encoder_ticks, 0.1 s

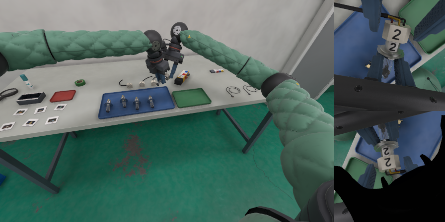R joints 76 43 -63 92 -74 101 106, 806 -206 144, -25 37 -90, 82 57 0, 48. L joints 100 16 -97 95 93 -72 24, 779 -166 128, 14 -20 -97, -82 -57 0, 19. Torso joints 537. Camera 145 -25 502, 71 -19 -68, -26 -97 0
2911,2539,1331,3091,1202,3195,3249,48,3186,2231,946,3123,3106,1230,2316,19,537

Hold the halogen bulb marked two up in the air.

2912,2539,1329,3091,1198,3196,3249,50,3187,2231,946,3124,3107,1229,2316,0,537
